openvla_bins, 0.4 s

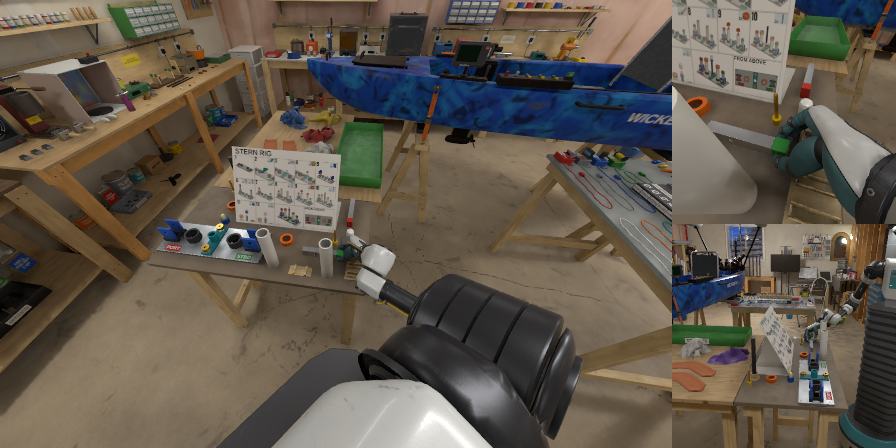R 16 110 808, -55 49 67, 18 -72 67, 18, tips 15 28 124, 24 62 126, 7 62 125, -10 40 60, -21 39 54. Base. Head -41 47. Camera 1546, 0 -68 -73

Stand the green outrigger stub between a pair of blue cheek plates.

128 115 115 128 128 128 10 128 128 128 128 128 128 128 128 128 128 129 125 127 130 125 128 128 128 128 128
